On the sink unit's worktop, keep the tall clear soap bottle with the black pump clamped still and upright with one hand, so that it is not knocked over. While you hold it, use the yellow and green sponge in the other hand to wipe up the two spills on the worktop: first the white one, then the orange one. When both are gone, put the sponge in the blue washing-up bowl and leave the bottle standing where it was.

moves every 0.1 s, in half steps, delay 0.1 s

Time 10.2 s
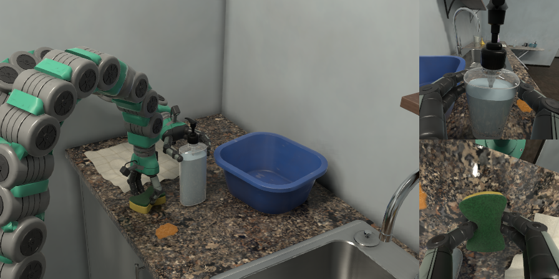C528 R460723578500600500423500564026t500477645i512520646m488519646e438610537 L495689582556518419417501444073t500549646i512458646m488458646e399648632

R463502523
R468502506
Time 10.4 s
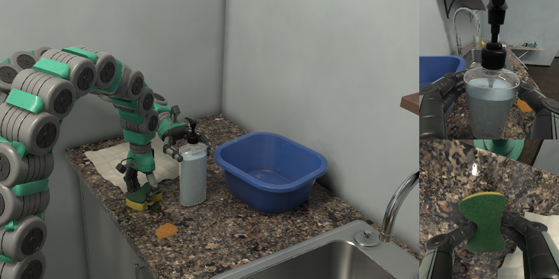C528 R455723581501600500423500564025t500477645i512520646m488519646e435610539 L495689582556518419417501444073t500549646i512458646m488458646e399648633

R488500481
R512500462
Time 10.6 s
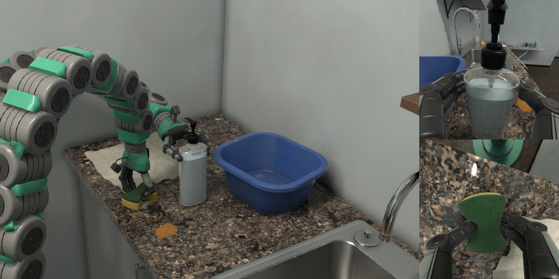C528 R454723579501600500423500564025t500477645i512520646m488519646e434610537 L495689582556518419417501444073t500549646i512458646m488458646e399648633

R536502465
R543502482
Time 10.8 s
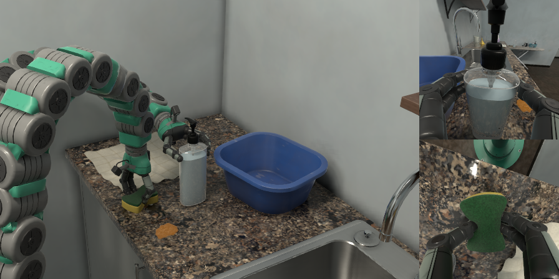C528 R458723575500600501423500564025t500477645i512520646m488519646e437609534 L495689582556518419417501444073t500549646i512458646m488458646e399648633

R522502511
R492502536
